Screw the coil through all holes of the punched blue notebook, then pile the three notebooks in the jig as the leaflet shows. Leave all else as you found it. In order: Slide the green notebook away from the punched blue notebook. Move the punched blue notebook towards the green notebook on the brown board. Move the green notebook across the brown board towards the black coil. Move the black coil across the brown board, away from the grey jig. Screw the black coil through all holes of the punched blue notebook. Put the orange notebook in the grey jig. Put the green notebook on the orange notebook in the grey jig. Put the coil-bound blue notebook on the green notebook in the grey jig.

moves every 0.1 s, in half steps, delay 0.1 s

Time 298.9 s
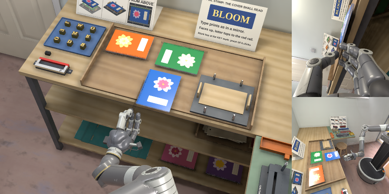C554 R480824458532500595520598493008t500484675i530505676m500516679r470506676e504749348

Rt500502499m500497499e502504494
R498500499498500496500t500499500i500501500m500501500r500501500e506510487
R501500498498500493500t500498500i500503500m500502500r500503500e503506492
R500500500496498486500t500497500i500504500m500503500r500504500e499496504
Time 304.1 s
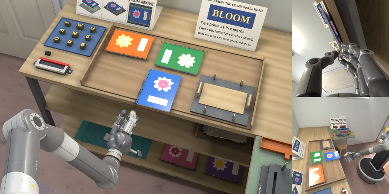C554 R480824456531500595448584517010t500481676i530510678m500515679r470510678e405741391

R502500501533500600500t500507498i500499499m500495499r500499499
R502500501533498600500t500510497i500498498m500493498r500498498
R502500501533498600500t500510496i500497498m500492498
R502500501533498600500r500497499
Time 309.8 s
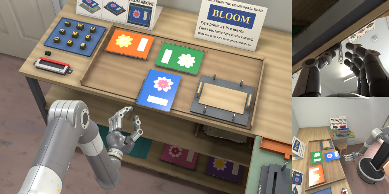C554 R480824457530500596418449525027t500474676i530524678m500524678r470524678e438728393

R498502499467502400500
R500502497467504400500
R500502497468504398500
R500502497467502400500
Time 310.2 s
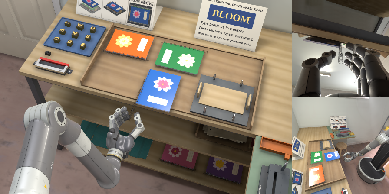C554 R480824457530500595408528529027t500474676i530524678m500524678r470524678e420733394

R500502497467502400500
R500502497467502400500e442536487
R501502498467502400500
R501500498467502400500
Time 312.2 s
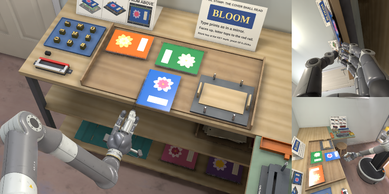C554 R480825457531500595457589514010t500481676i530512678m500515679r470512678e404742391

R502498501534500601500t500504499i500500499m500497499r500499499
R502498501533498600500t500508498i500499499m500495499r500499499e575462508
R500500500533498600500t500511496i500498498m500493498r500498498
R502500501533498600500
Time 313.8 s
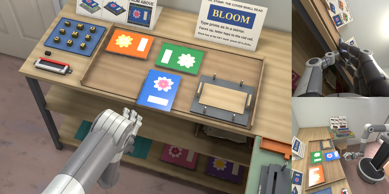C554 R480824458532500595554418482007t500484675i530506676m500515679r470505676e474728380

R501502498533498600500e564520451
R498504499533496600500
R498502499533496600500e553530450
R501500498534498601500
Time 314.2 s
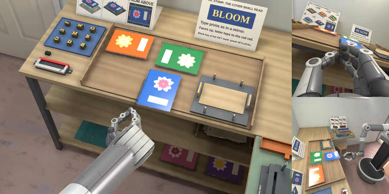C554 R480824458532500595594486469007t500484675i530506676m500515679r470505676e488733369

R500502500534498601500e546538445
R498504499533498600500t500507498m500490496
R498500499533498600500e536540445
R498500499534498599500
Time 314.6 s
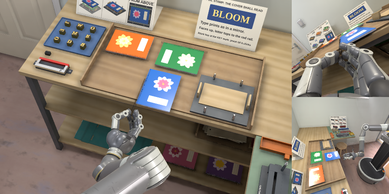C554 R480824458531500595574563475007t500484675i530506676m500515679r470505676e499741357

R500502500532498592500
R500502500519498556500
R498502499505498519500
R497502500500498503500
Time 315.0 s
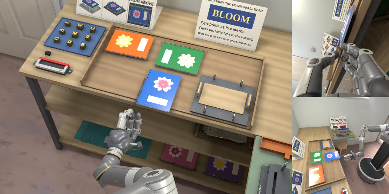C554 R480824458531500595521597493007t500484675i530506676m500515679r470505676e504750346

hold
hold
Rt500505498m500492497
R498500499500500497500t500502499m500497499
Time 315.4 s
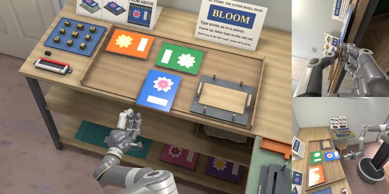C554 R480824458531500595520598494007t500484676i530506676m500515679r470505676e505750346

R500500497498500496500t500499500i500501500m500501500r500501500
R500500500498500493500t500498500i500503500m500502500r500503500
R500500500494500485500t500497500i500504500m500503500r500504500e494488513
R500500500491500473500t500495500i500505500m500504500r500505500
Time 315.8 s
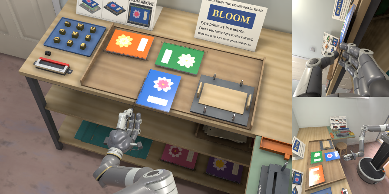C554 R480824458531500595525597492011t500482676i530507676m500517679r470507676e504750346

R500500500482500442500t500489500i500515501m500509499r500515501
R498502499472502414500t500491500m500507499r500515501e472460554
R497498500467502403500t500495500i500512502r500512502
R499498502466500399500i500506501r500506501
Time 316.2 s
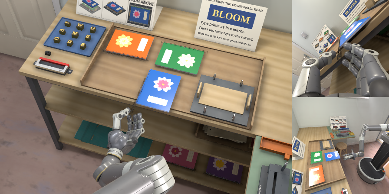C554 R480825458531500595568570478027t500474676i530520677m500524678r470520677e501744354

R500500500466502399500i500503501r500503501e456456559
R500500500467502400500
R497500500467502400500e446466555
R500500500467502400500i500501500
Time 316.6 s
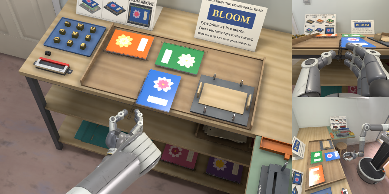C554 R480824458530500595595496470028t500473676i530524678m500525678r470524678e491735366

R500500500467502400500e434472555
R498502499466502399500
R497500500466502399500
R500500500467502400500
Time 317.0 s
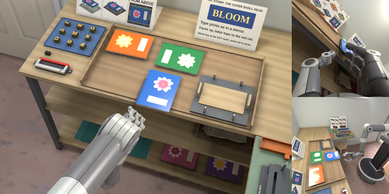C554 R480824457530500595561424480028t500473676i530524678m500525678r470524678e477729378

R500500500467502400500
R497500500466502401500e415492540
R498500499466504401500
R498500499467502400500
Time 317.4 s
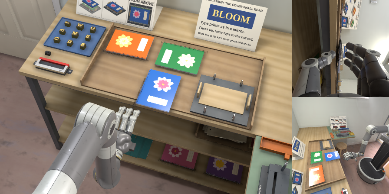C554 R480824457530500595489401503028t500473676i530525678m500525678r470524678e461726387

R498502499467502400500
R498502499467502400500
R498500499466502399500
R498502499467504400500
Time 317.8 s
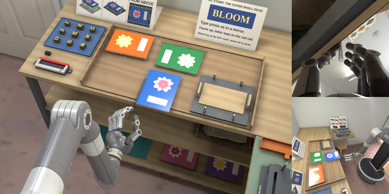C554 R479824457530500595423441524028t500473676i530525678m500525678r470524678e442727392

R500502497467504400500
R500502497467502400500
R500502497466502401500
R498502499466502401500
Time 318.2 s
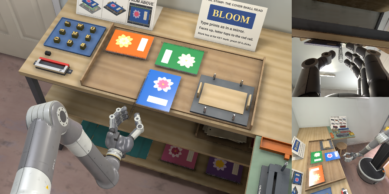C554 R479824457530500595406518530028t500473676i530525678m500525678r470524678e424732394

R498502499467502400500
R500502497467502400500
R500502497467504400500e440530486
R500502497466504399500
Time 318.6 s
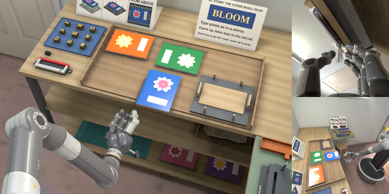C554 R479824457531500595449584517028t500473676i530525678m500525678r470524678e407740392

R500502497466502401500
R500502497468502408500
R501502498481502444500
R501502498495502481500
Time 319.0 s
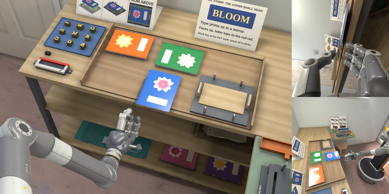C554 R479824457531500595517598494028t500473676i530525678m500525678r470524678e395747387

R501502498500502497500
hold
Rt500504500i500496500m500496500r500496500
Rt500505500i500495500r500495500
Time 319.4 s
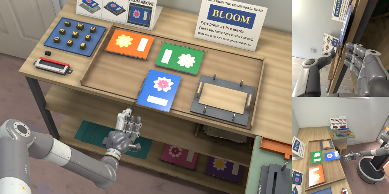C554 R479824457532500595520598493028t500473676i530525678m500525678r470524678e394748387

R500500500500500503500t500505500m500495500r500495500
R500500500501500506500t500505500i500495500m500495500r500495500
R501500498502500507500t500505500i500495500m500495500r500495500
R501500498506500515500t500505500i500495500m500495500r500495500
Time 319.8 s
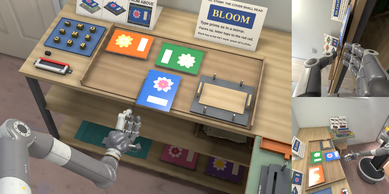C554 R479825457532500595518598494017t500479676i530519678m500519678r470518678e394748387

R500500500509500527500t500505500i500495500m500495500r500495500
R502500501519500556500t500505500i500495500m500495500r500495500e534476515
R502498501531500586500t500499500i500495500m500499500r500495500
R502500501534498599500t500499500i500495500m500500499r500495500
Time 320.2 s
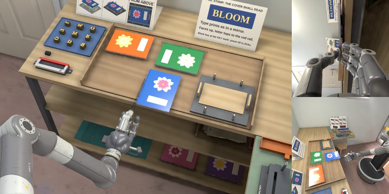C554 R479825457533500595484599505009t500483676i530513678m500516679r470513678e398745389

R499500502536498600500i500495500r500495500e560464517
R500498503534500601500t500503499i500500499m500498500r500499500
R502498501534498601500t500507498i500499499m500496499r500499499
R500500500534498601500t500510496i500498498m500494499r500498498
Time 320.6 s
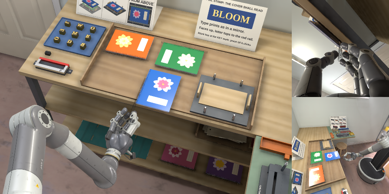C554 R479824457533500595421555527010t500482676i530509678m500516678r470509678e411737392

R502500501533498600500t500510496m500493498r500497498e577468505
R502500501534498599500i500497499
R502500501536498600500m500492497
R502500501534498601500t500506498m500491497
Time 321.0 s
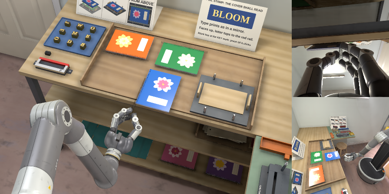C554 R479825457532500595408477531006t500486675i530507676m500516678r470506676e427730394

R502498501533498600500r500499500
R500500500533498600500
R500500500534498601500
R501502498536498600500r500499500
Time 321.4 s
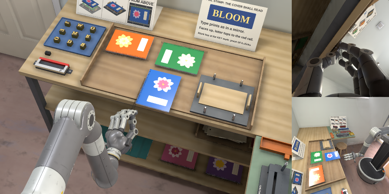C554 R479824457532500595453413516005t500487675i530506676m500515678r470505676e445726392

R503502500534498599500m500491497
R500502500533498600500i500499500
R500500500534498601500
R501502498536498600500e575514460
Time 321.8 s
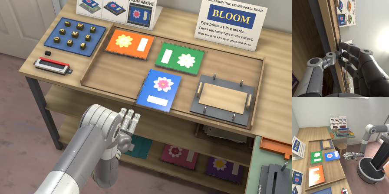C554 R479824458533500594528405490005t500487675i530506676m500515678r470505676e464726385

R501502498534498599500
R500502500533498600500
R500500500534498601500e563524453
R500502500536498600500
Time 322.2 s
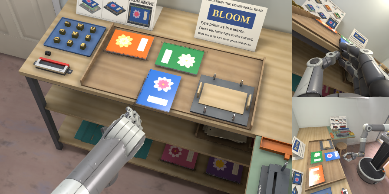C554 R480824458533500594585456470005t500487675i530505676m500515678r470505676e481730376

R500502500536498600500e557530448
R500504497536498600500
R498502499536498600500e548540443
R500502500536498600500
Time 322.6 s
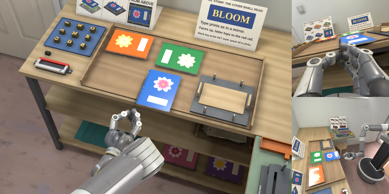C554 R480824458533500594588536469005t500486675i530505676m500515678r470505676e493737364

R500502500534496599500m500489496e539542441
R498504499534496601500e534540445
R498502499532498595500
R498502499519498556500
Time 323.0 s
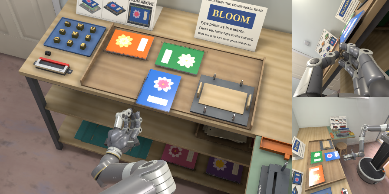C554 R480824458533500595536593488007t500486675i530505676m500516679r470505676e502746352

R501502498506498518500
R500502500
hold
hold
R500500500500500500500
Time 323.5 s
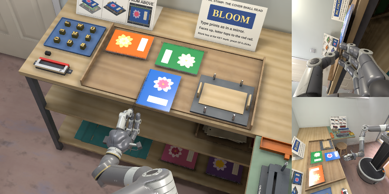C554 R480824458532500595520598493007t500485675i530505676m500516679r470505676e504750347

Rt500503499m500494498
Rt500499500m500499500
R498500499500500497500t500498500i500502500m500501500r500502500
R498500499498500493500t500497500i500503500m500503500r500503500
R500502500496500489500t500497499i500505500m500504499r500505500
R500500500494500482500t500492500i500512501m500507499r500513501
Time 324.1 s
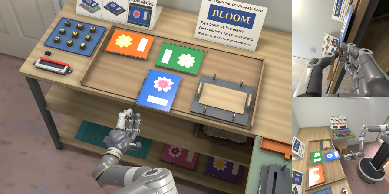C554 R479824458532500595522597492011t500483676i530506676m500518679r470506676e504750347

R500500500487500459500t500490500i500515501m500507499r500516501e486474530
R500500500474500426500i500513502m500504500
R499500502468500405500t500496500i500508501r500509501
R498500499466502401500i500504501e460460560
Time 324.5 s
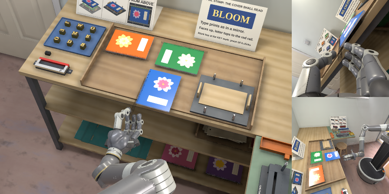C554 R480824458531500595553583483026t500474676i530520677m500525678r470520677e501745353

R498500499466502399500
R499500502466500399500
R500500500464502400500i500501500e449464554
R500500500466502401500
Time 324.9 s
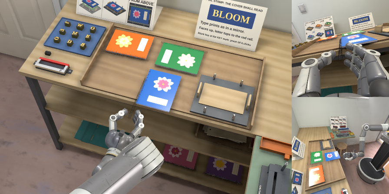C554 R479825458531500595594516469028t500473676i530524678m500525678r470524678e492736366

R498500499467502400500e438474553
R500500500467502400500
R500500500464502400500
R500500500464502400500e428482545
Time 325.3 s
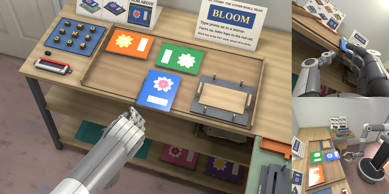C554 R480824458531499595575439475028t500473676i530524678m500525678r470524678e478729377

R498500499466502399500
R498500499467502400500e419494541
R498502499466502401500
R498502499466502401500
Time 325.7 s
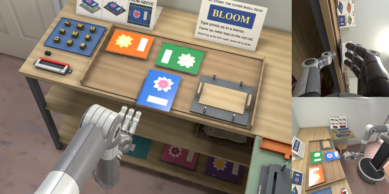C554 R480824457531500595508400497028t500473676i530524678m500525678r470524678e462726386

R498502499467502400500
R500500497466502399500
R498500499466502399500
R498500499467502400500
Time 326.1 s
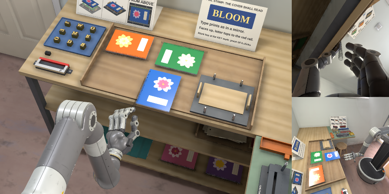C554 R480824457530500595436426520028t500473676i530524678m500525678r470524678e444727392

R500502500466502401500
R501502498466504401500
R500502497467502400500
R500502497467502400500
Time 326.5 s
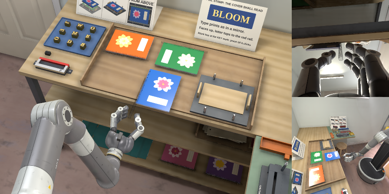C554 R480824457531500595405498531028t500473676i530524678m500525678r470524678e425731394

R500502497467502400500
R500502497467502400500
R500502497467502400500
R498502499467502400500
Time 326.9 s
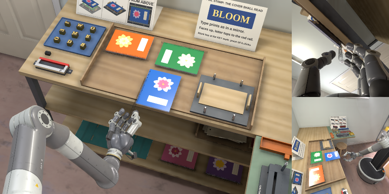C554 R480824457530500595433572521028t500473676i530524678m500525678r470524678e409739392

R498502499467502400500
R500502497467502400500e451536481
R501502498474502423500
R501500498487500464500
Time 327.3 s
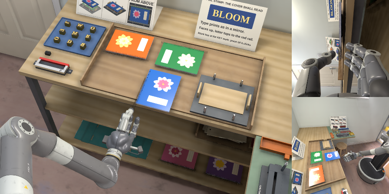C554 R479824457531500595504600499028t500473676i530524678m500525678r470524678e396747388

hold
hold
hold
Rt500504500i500495500m500494499r500496500
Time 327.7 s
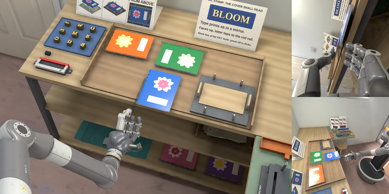C554 R479824457531500595520598493028t500473676i530524678m500525678r470524678e394749387

R500500500502502501500
R500500500502500504500t500504500m500494500r500496500
R500500500502500507500t500504500i500495500m500496500r500496500
R500500500506500515500t500504500i500495500m500496500r500496500
